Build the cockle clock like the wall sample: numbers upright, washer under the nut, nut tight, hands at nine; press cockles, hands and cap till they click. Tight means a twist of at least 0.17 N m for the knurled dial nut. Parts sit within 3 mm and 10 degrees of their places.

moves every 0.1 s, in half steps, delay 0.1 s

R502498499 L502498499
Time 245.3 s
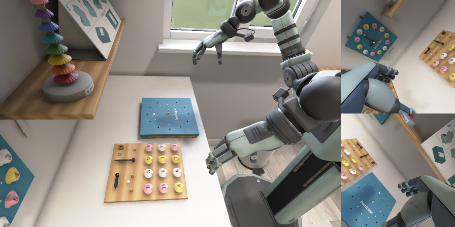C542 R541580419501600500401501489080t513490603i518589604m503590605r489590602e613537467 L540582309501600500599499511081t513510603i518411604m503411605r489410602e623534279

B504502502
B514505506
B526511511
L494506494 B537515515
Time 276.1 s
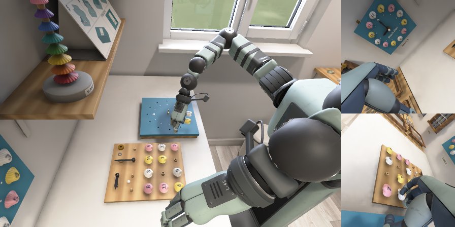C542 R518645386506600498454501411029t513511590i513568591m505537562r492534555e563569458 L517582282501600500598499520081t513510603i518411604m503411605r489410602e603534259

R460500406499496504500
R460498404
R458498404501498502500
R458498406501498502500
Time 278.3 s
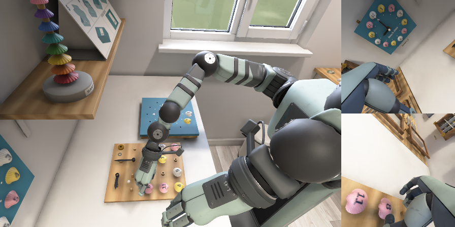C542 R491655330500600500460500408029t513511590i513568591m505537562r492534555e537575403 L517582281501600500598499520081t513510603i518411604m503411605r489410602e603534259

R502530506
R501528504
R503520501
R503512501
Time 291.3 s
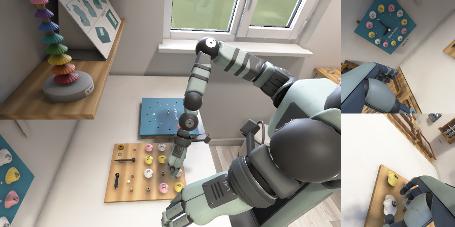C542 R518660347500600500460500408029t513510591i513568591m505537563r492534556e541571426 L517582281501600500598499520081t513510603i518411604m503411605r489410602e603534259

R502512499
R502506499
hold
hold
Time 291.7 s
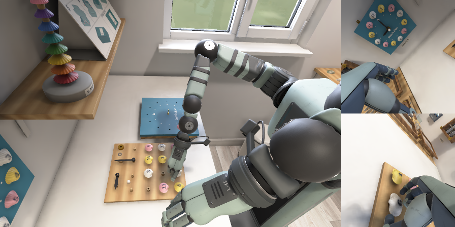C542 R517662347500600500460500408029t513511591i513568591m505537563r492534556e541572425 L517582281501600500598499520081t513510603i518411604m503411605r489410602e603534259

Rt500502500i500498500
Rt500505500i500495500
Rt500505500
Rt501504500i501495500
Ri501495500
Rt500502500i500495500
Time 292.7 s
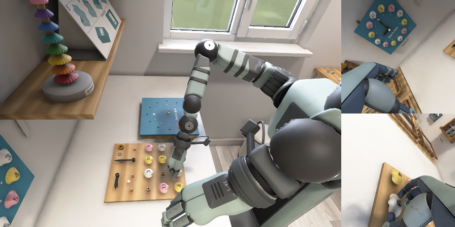C542 R517662347500600500460500408020t513515591i514559591m505537562r492534555e541572425 L517582281501600500598499520081t513510603i518411604m503411605r489410602e603534259

Rt501504499i501496499r500500497
R503498501t500504500m500500497
R503496501i500496500r500500498
R503492501i500495499m500500497r500500498
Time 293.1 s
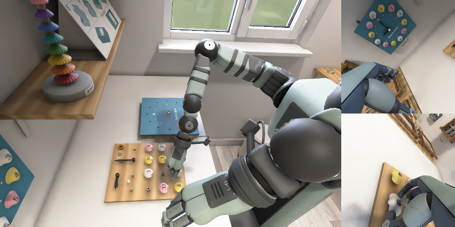C542 R518661347500600500460500408018t513517591i514559592m505537558r492534552e541571425 L517582281501600500598499520081t513510603i518411604m503411605r489410602e603534259

R501486502i501494499
R501476502t500504498i501494498r500501499
R501464502
R500444508
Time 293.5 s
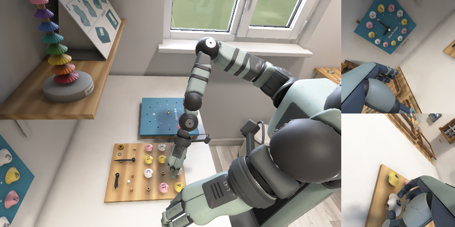C542 R517657347500600500460500408017t513518591i514559592m505537557r492535551e542568426 L517582281501600500598499520081t513510603i518411604m503411605r489410602e603534259

R501432523500502500500e522468531
R494444556500504500500
R488468590500504500500
R484486610499504498500
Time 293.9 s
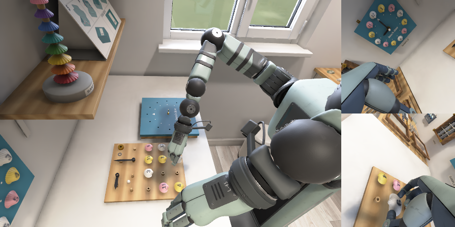C542 R516646358500600500458500409017t513518591i514559592m505537556r492535551e549563438 L518582281501600500598499520081t513510603i518411604m503411605r489410602e603534259

R485496614499504498500
R484500612500504500500
R484498610e553526569
R484500610502504499500e553528563
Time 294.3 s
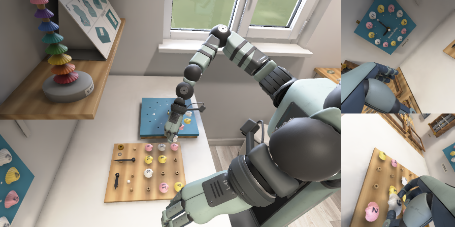C542 R512645382500600499456499410017t513518591i514559592m505537556r492535551e560567455 L517582282501600500598499520081t513510603i518411604m503411605r489410602e603534259

R487506605502506499500
R489522579
R495534550500504500500
R498532521
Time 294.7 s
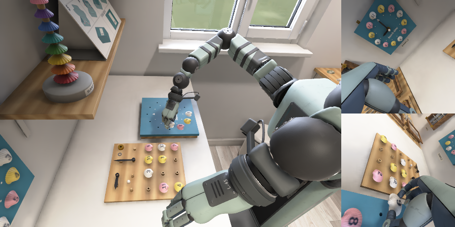C542 R510650399500600499453500412017t513518591i514559592m505537556r492535551e568573463 L517582282501600500598499520081t513510603i518411604m503411605r489410602e603534259

R500522506503504501500
R499510498
R503502497
hold
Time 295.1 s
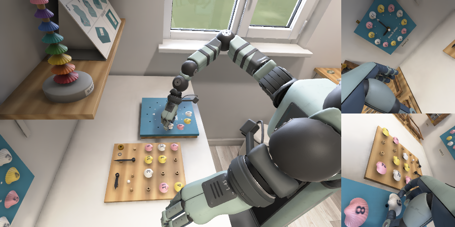C542 R510653400500600500451500413017t513518591i514559592m505537556r492535551e567574463 L517582282501600500598499520081t513510603i518411604m503411605r489410602e603534259

hold
hold
R501502497499498498500
R501506497499496498500
R501506497500496500500
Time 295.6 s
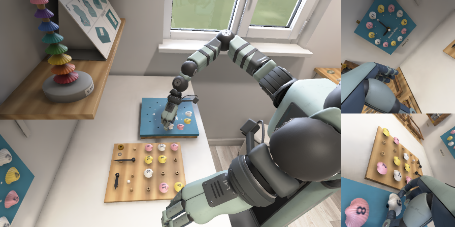C542 R510654400501600500453500412017t513518591i514559592m505537556r492535551e567574462 L517582282501600500598499520081t513510603i518411604m503411605r489410602e603534259

R504506499
R504508499
R502508499
R502510499
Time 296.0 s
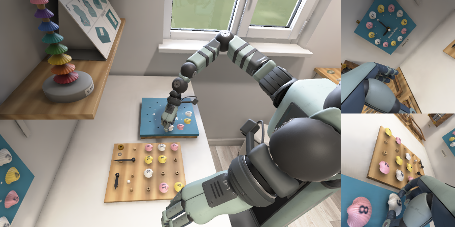C542 R510656400501600500453500412017t513518591i514559592m505537556r492535551e566574462 L517582282501600500598499520081t513510603i518411604m503411605r489410602e603534259

R502512499
R502510499
R502506499
hold
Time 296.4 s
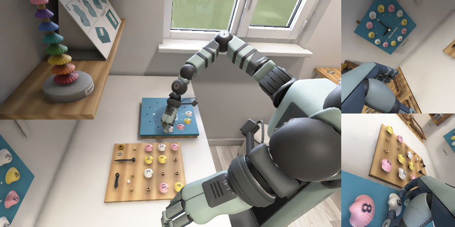C542 R510658400501600500453500412017t513518591i514559592m505537556r492535551e565575462 L517582282501600500598499520081t513510603i518411604m503411605r489410602e603534259

R502500499
hold
hold
Rt500502499i501497499
Rt500501500i500499500
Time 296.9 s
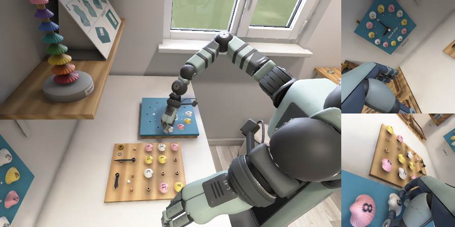C542 R510658400501600500453500412017t513518591i514559592m505537556r492535551e565575462 L517582282501600500598499520081t513510603i518411604m503411605r489410602e603534259

Rt500499500i500501500
hold
Rt500498500i500501500
Rt500498500i500502500
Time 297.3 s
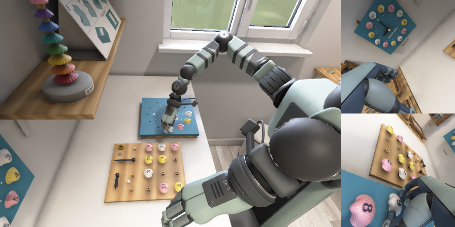C542 R510658400501600500453500412019t513517591i514560592m505537556r492535551e565575462 L517582282501600500598499520081t513510603i518411604m503411605r489410602e603534259

Rt498494500i499506500
Rt499493500i498511500m500500503r500499502
Rt499496500i498511500m500500504r500499503
Rt500498500i498509499m500500504r500499504
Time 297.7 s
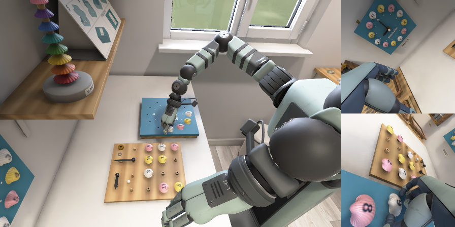C542 R510658400501600500453500412030t512510591i513568591m505537559r492534552e565575462 L517582282501600500598499520081t513510603i518411604m503411605r489410602e603534259

Rt501500500m500500503
Ri500501500
Ri500496501r500500501
Rm500500501
Ri501496500
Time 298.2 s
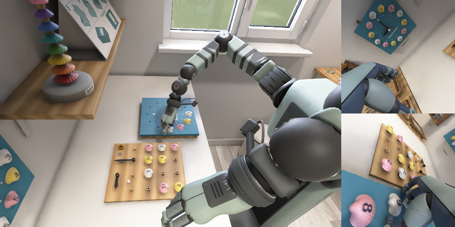C542 R510658400501600500453500412031t513510591i513571591m505537562r492534555e565575462 L517582282501600500598499520081t513510603i518411604m503411605r489410602e603534259

hold
R504496499i500498500
R502492499
R502488499
R502482499
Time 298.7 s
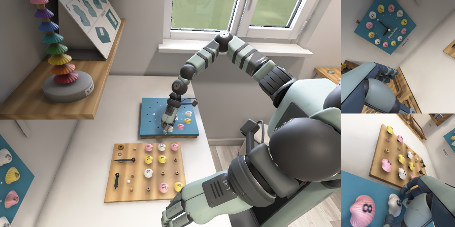C542 R510657400501600500453500412029t513510591i513568591m505537562r492534555e566575462 L517582282501600500598499520081t513510603i518411604m503411605r489410602e603534259

R501480496i500501500
R498482488
R494488481
R490492476
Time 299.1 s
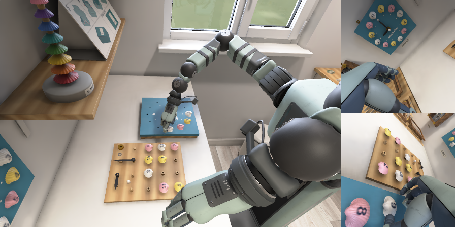C542 R509654398501600500453500412029t513510591i513568591m505537562r492534555e565573461 L517582282501600500598499520081t513510603i518411604m503411605r489410602e603534259

R492496475
R497500482
R499502490
R501506497
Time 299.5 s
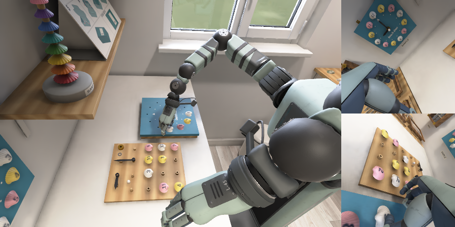C542 R507654394501600500453500412029t513510591i513568591m505537562r492534555e562572458 L517582282501600500598499520081t513510603i518411604m503411605r489410602e603534259

R503512501
R508522506
R511530507
R513538508499500498500
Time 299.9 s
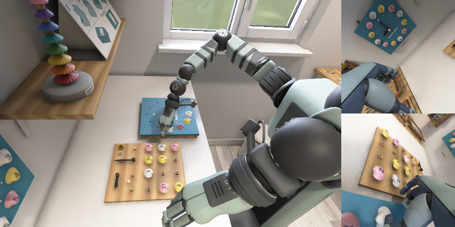C542 R508655394500600500453500412028t512511590i513568591m505537562r492534555e562572458 L518582282501600500598499520081t513510603i518411604m503411605r489410602e603534259

R511540507
hold
Rt503497501
hold
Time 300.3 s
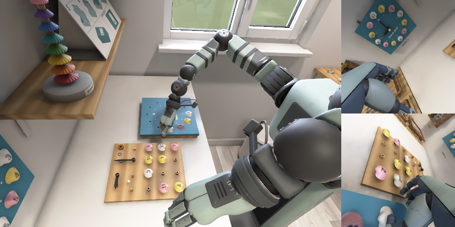C542 R508655394499600501453500412027t511513590i513568591m505537562r492534555e562572458 L518582281500600500598500520081t513510603i518411604m503411605r489410602e602534259

Rt504496501
R506526505
R498506501
R497486497t504496501
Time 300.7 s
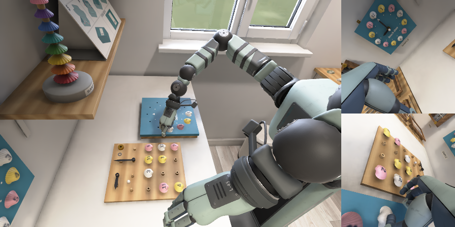C542 R508655394500600501453501411028t512512590i513568591m505537562r492534555e561572457 L518582281501600500598499520081t513510603i518411604m503411605r489410602e602534259

R499468498t503497501e509498508
R498454486t500499500
R487450464499498503500t498502500
R473462439
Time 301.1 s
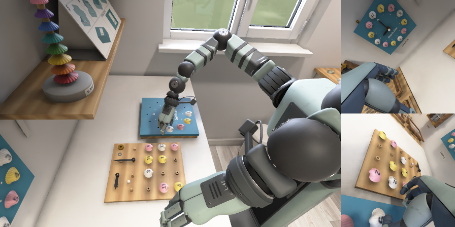C542 R506649392501600500453500411031t515508591i513568591m505537562r492534555e561569457 L517582282501600500598499520081t513510603i518411604m503411605r489410602e603534259

R462482424500496500500
R457496415
R457498415500496500500
R459500416
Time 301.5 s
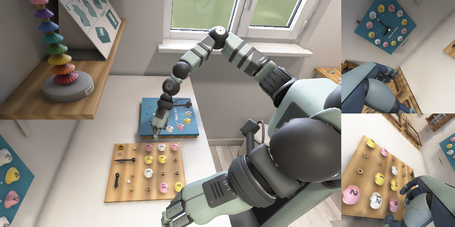C542 R497645376501600500456500410029t513510591i513568591m505537562r492534555e550566442 L517582281501600500598499520081t513510603i518411604m503411605r489410602e603534259

R460508418498498501500
R468522432498498501500
R481536458499496503500
R493538483501496502500
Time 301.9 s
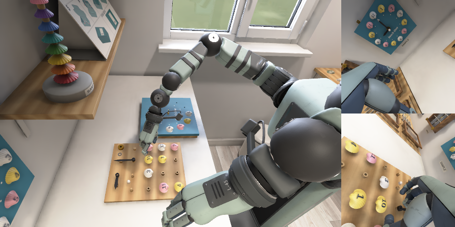C542 R490649361501600500458500409029t513510591i513568591m505537562r492534555e542569428 L517582281501600500598499520081t513510603i518411604m503411605r489410602e603534259

R499528496
R503514501500498500500
R503504501
hold
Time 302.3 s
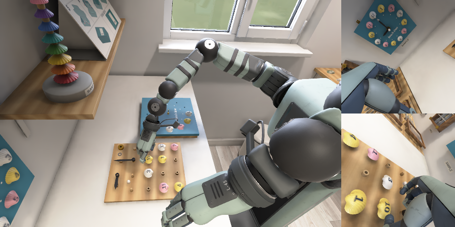C542 R489654360501600500460500409029t513510591i513568591m505537562r492534555e541571426 L517582282501600500598499520081t513510603i518411604m503411605r489410602e603534259

hold
R503514501499500503500
R501528504e494526500
R501532504501498502500e493528498
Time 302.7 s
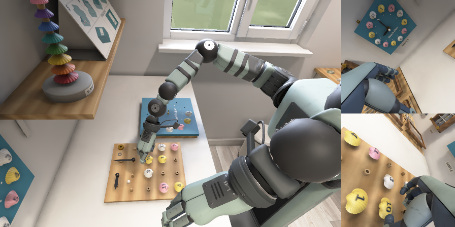C542 R489657360500600500460500408029t513510591i513568591m505537562r492534555e541573427 L517582281501600500598499520081t513510603i518411604m503411605r489410602e603534259

R501526502
R503520501
R503514501
R502506499
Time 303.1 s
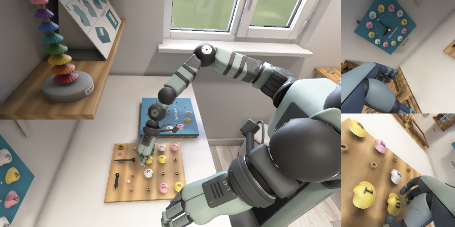C542 R489662360500600500461500408029t513510591i513568591m505537562r492534555e540576426 L517582282501600500598499520081t513510603i518411604m503411605r489410602e603534259

hold
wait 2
Rt500505499i500497500
Rt500506499i500495500
Ri501495500
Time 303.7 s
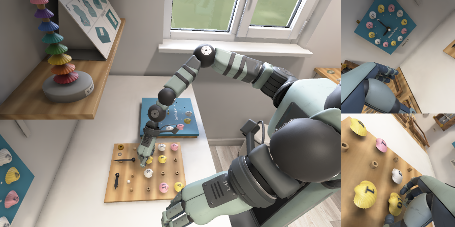C542 R489662360499600500460500408026t513513591i513567591m505537562r492534555e540577426 L517582282501600500598499520081t513510603i518411604m503411605r489410602e603534259

Ri501495500
Rt500497500i501495500
Ri500495500
Ri500495500
